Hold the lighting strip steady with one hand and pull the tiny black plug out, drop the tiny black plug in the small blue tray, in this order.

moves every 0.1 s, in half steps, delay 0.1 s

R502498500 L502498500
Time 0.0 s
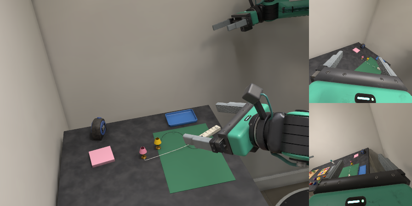C532 R550616561407513464469528591110e690596561 L514605399429527565566491575110e644609363

R499502494502498500500 L504500504
R494506485504492500500 L507504513498500500500
R483512470506482501500 L511512527496500498500
R473520451510474501500 L516520542496498496500
R465530436512468503500 L518526554494498495500
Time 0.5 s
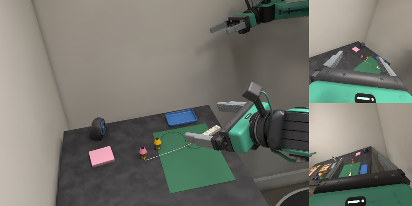C532 R547618556411514456460525588110e687598564 L515607403430529565566492575110e645609364

R462536427514466501493 L521532563494500495491
R458536421514466501500 L523534567494500497500
R460536423514466501490 L525536569494500495490
R464536426514466501500 L525534569494500495500
R466538428516466502492 L523534569494498495489
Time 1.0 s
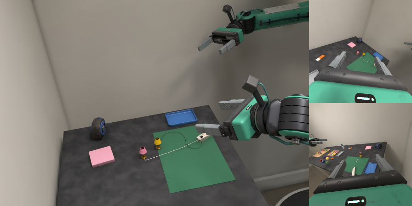C532 R536628536429519432434513574094e669604573 L521616420431535563565493576091e649613372

R467538430516466502500 L523536569494498495500
R469538432514466501492 L523536567494500495489
R471538435514466501500 L523536565494500495500
R473538437514466501491e408512498 L523538567494498495489
R476536441514466501500e410510492 L521538567494498495500
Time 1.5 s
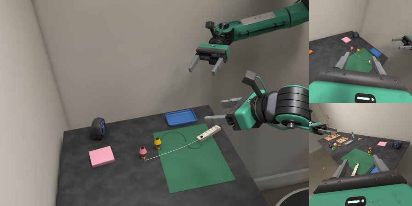C532 R527639517453528416413503549070e645608577 L526627439431542560563494577059e654617385

R478538441516466502492 L521538567494500495489
R480538444516466502500 L521540565494500495500
R483538448514466501492 L519540564494498495490
R487538450514466501500 L519540566494498495500e508504555
R489538453514468501491 L517542562494500495489
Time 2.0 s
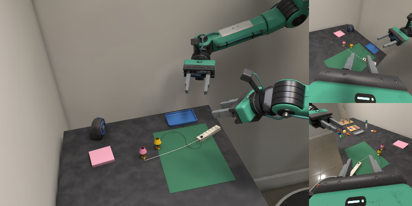C532 R521650501482539410402497518054e621610574 L531638458433548556562495578037e658620401

R491538455516466502500 L517544562492500495500
R494538459516466502492 L515544562492498495489
R498536466516468502500 L515544562494498495500
R501536468514468501493 L513546562494500495493
R505534472514466501500 L510548559494500495500e493496548
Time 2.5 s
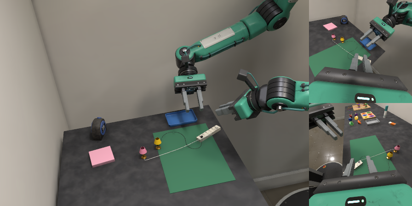C532 R518662490509551414401495486030e600608567 L535651476435554553561498579006e660620417

R509532477514466501500 L508552555494498495500e489494545
R510530483516466504500 L504552553494498495500e480494532
R511526489516466504500 L501550546494500495500e469498511
R511518493516466502500 L496546534494500495500e462502496
R510512497514466501500 L494540521494498495500e462502494
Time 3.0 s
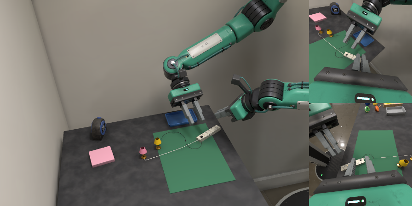C532 R521670486534561429411497455030e584604557 L535666490437560549561499579005e656618427

R508506501512472501500 L495528512e470500499
R506502501508482501500 L497516508498500498500e481498504
R506498501504490500500 L500506504e487498505
R504496500502496500500 L502500500498500500500e494500501
R502498498 Le496500500
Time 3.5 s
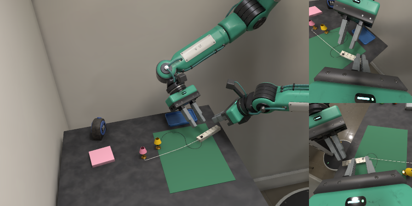C532 R522672486546566441421500438030e576600552 L534672493438563547560500580005e650618427

hold
hold
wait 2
R506496497 L504498496
hold
hold
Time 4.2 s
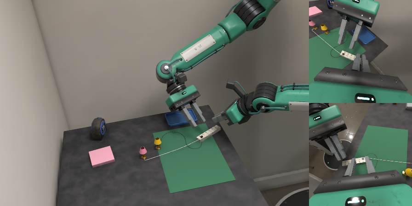C532 R522672486546567441421500438030e576600552 L534672493438563546560500580005e650618426

hold
R503504494 L492504497
R505510488500500500496 L485512494
R506514485 L481522494
R506518483500498502495 L479528494
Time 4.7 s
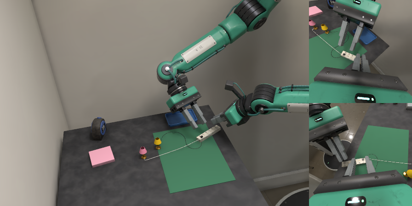C532 R522673485546567441421500438030e576600551 L533673493438563546560500580005e648618426

R508516483 L485528494
R508512485502498500500 L492522495
R505508490 L498516498
L500508498500498500500
R502500496 L502504498
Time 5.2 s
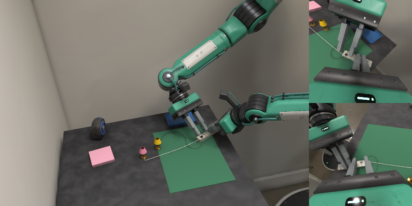C532 R523677481547567442422500437024e575601547 L528680492438563547560500580005e642618426

hold
R502498498
hold
R502498498500500500496
R502502498
R504506498
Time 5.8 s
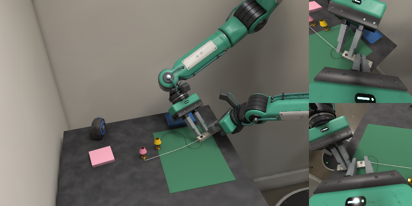C532 R524678481547567442422500437019e575601546 L528680492437563546559500580005e642618426

R504508498
R502508498500500500495 L504506498
R502504498
R502502498
hold
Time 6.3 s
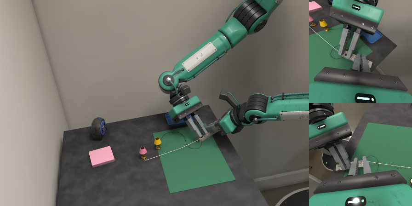C532 R524680480547567442422500437015e575600545 L528680492437562546559500581005e642618426

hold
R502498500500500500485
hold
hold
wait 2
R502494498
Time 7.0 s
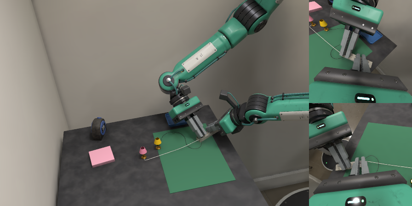C532 R524680480547567442422500437007e574601544 L528680492437562546559500581005e642618426

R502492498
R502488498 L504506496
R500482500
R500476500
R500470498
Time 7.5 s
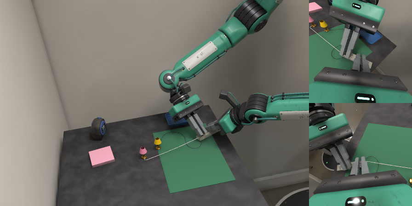C532 R524678481547567443422500437007e575601546 L528679492437562546559500580005e642618426

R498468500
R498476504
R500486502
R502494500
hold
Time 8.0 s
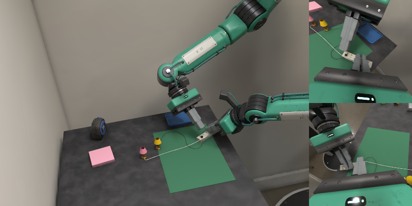C532 R523672481547567442422500437000e576600549 L528680492437562546559500580005e642618426

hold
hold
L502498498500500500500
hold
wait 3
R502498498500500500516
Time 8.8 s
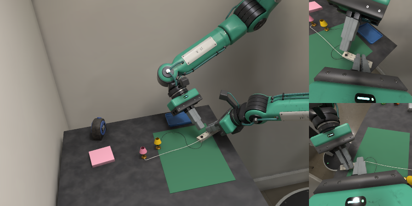C532 R523673481547567442422500437000e576600550 L528680491437563546559500581005e642618426

hold
hold
hold
hold
R502502498 L502500500
R504510496 L502504498
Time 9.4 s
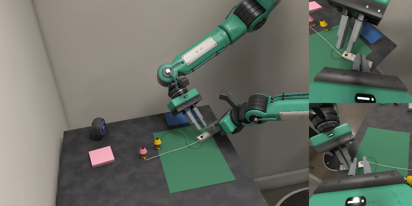C532 R523673481547567442422500437016e576600549 L528680492437563546559500581005e642618426

R505520494
R503526494 L502506496
R500526496
R502522496502500502500
R502514498
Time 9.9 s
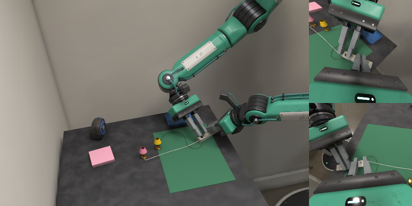C532 R524679480547567442422500437016e574600545 L528680492437562546559500581005e642618426

R502508500
hold
R502502500
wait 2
L502508498
R504500498500500500484
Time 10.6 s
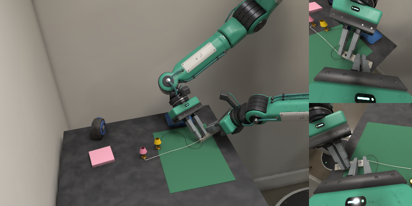C532 R523680480547567442422500437016e574600544 L528680492437562546559500581005e642618426

L504510498
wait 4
R500498498
hold
R500494496
R500492496
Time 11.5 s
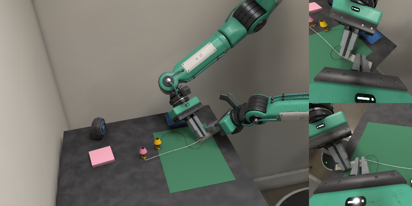C532 R524680480547567443422500437007e574600544 L528680492436562547559500581005e642618426

R500488498
R500484498
R500480498
R498476498 L505512494498500496500
R498470498
